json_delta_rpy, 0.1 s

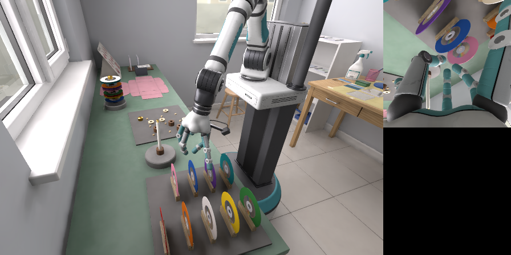R 540 353 163, 26 5 -96, 96 -11 26, 21, tips 0 -17 145, 111 -36 131, 11 16 145, -11 15 145, -111 -36 131. Base. Camera 719 864 606, -29 -79 -54, -94 33 2

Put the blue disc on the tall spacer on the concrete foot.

{"arm": {"position": {"x": 0.5, "y": 8.9, "z": -2.2}, "rotation": {"roll": 0.7, "pitch": 0.4, "yaw": 0.5}, "grip": 0.17}}
